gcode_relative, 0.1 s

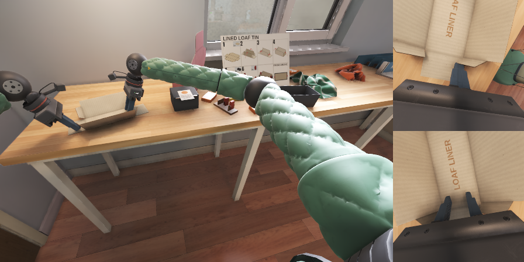R 828 123 16, -11 40 -91, 96 28 0, 35. L 735 313 23, 12 -41 -91, -96 -28 0, 0. Base. Camera 143 -19 412, 74 -20 -64, -26 -97 0

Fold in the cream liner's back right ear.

T2 G91 G1 X2.5 Y-5.6 Z1.7 A0.0 B0.0 C0.0 S0.5
